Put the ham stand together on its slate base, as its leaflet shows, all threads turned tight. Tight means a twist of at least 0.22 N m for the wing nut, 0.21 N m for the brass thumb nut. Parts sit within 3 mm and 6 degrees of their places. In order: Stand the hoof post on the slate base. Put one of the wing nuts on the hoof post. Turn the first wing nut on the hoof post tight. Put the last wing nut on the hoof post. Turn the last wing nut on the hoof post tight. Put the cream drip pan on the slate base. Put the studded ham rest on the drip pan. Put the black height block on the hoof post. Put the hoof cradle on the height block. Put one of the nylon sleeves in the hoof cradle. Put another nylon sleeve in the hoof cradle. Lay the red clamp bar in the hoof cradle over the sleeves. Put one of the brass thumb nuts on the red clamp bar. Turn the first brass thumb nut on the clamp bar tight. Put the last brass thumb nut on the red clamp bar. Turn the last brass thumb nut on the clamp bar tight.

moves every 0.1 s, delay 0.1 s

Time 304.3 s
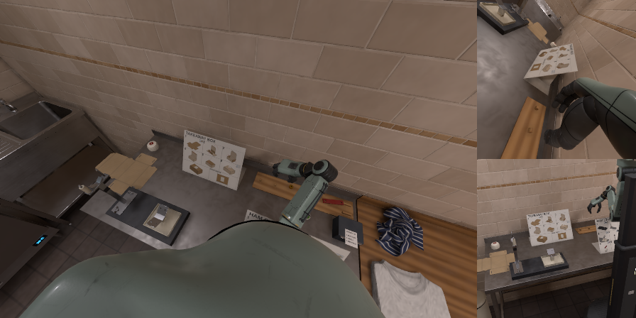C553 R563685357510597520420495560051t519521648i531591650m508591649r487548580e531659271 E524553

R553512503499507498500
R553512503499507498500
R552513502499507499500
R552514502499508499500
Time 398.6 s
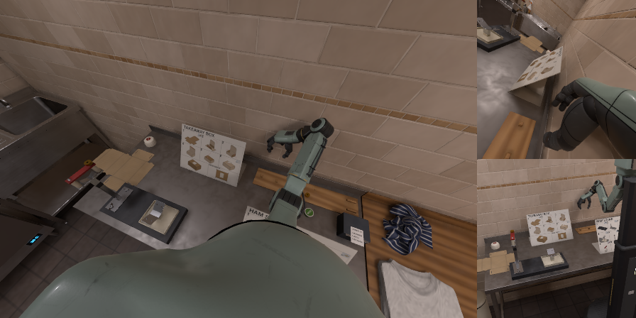C553 R556667384494600503417493556061t519516648i531596650m508596650r487549580e542639301 E524553

R542524478499504500500
R541524476499504500500
R540525475499505499500
R539525474500505499500
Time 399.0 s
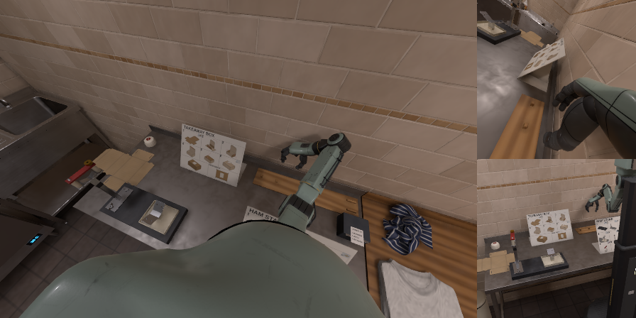C553 R574678373493600501421494561061t519516648i531596650m508596650r487549580e550639295 E524553

R538526472500505499500
R537527471500505499500
R535528471501506498500
R534530472501506498500
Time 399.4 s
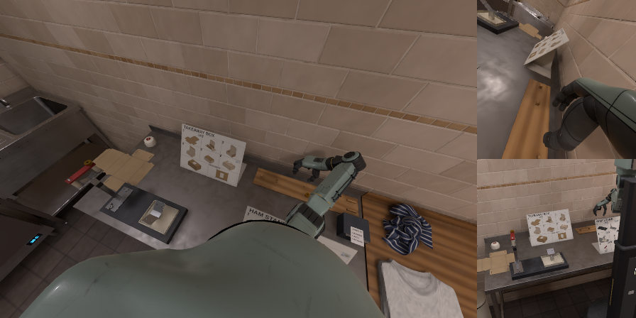C553 R591690361494600502426494567061t519516648i531596650m508596650r487549580e556640288 E524553

R529532474501505498500
R523533478500504498500
R515530485500503499500
R507524493
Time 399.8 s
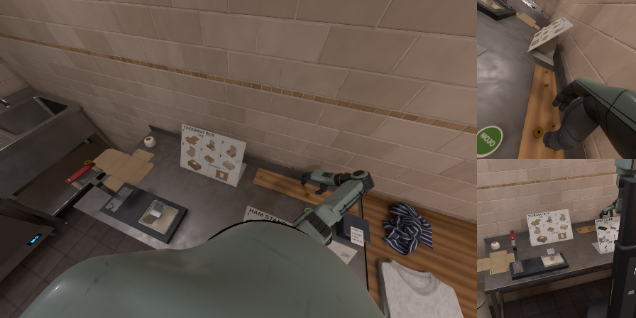C553 R603705350495600504431494572061t519516648i531596650m508596650r487549580e560641281 E524553

R502515498
hold
hold
R500500500500500499500
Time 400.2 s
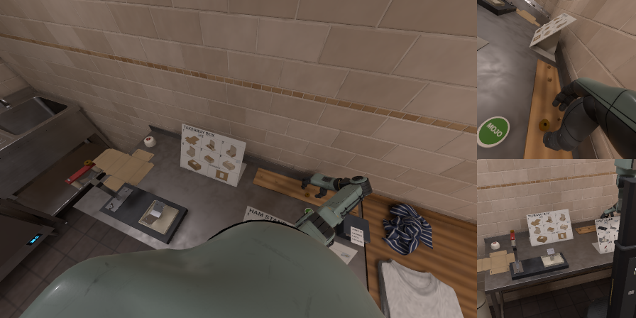C553 R604710349496600504431494572061t519516648i531596650m508596650r487549580e562640280 E524553

Rt500501500
R500504500t500504500i500496500m500496500
R499511499t500505500i500495500m500495500
R499516499t500505500i500495500m500495500
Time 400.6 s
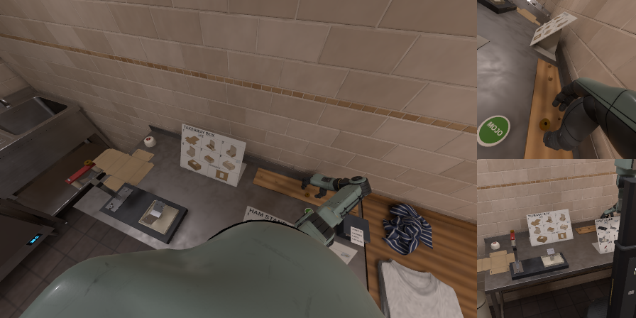C553 R604711349497600504431495572057t519518649i531594650m508595650r487549580e561640280 E524553

R499518499500500499500t500504500i500495500m500495500
R500517500t500504500i500494500m500495500
R499516500i500494500m500495500
R499510501t500503500i500494500m500495500
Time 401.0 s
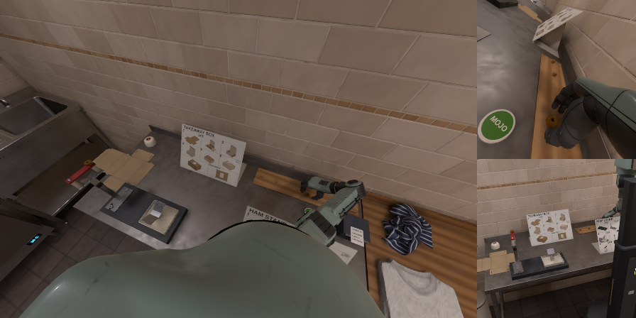C553 R604719349497600504431495572045t519523649i530587650m508588650r487549580e562639281 E524553

R499505500t500504500i500494500m500495500
Rt500504500i500494500m500495500
R500500500t500504500i500494500m500495500
Rt500504500i500494500m500495500
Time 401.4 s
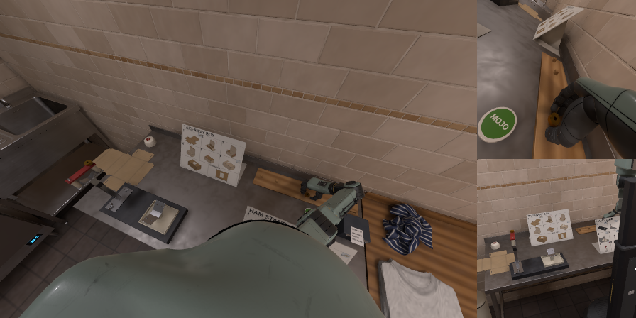C553 R604721349497600504431496572035t520527649i530580650m508582650r487549580e563638282 E524553

Rt500504500i500494500m500495500
Rt500505500i500494500m500495500
Rt500505500i500494500m500495500
Rt500505500i500494500m500495500
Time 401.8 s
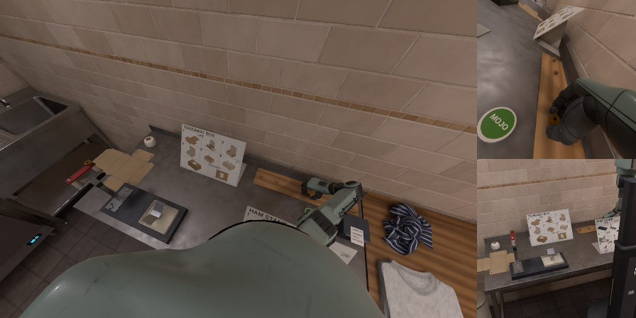C553 R604721349497600504431496572024t520531649i531573650m508576650r487549580e563638282 E524553

Rt500502500i500498499m500495500
Ri500497499m500499500
Rt500508498i499495498m500498498r500500499
Rt501513497i499493498m500496497r500500496
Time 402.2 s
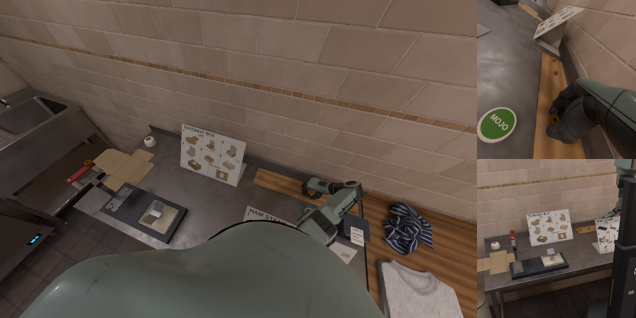C553 R604721349497600504431495572020t520532649i531571650m508573650r487549580e563638282 E524553

hold
R500499500i499493498m500495498r500500496
Rr500500497
R500498500r500500497
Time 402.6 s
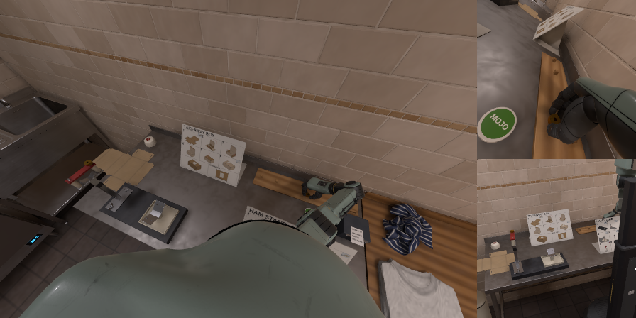C553 R604721349497600504431495572018t519534649i531570650m508573649r487549575e563638282 E524553

R500490500r500500497
R498482502r500501497
R491476508500497500500
R482473517500494500500t502513497r500501497
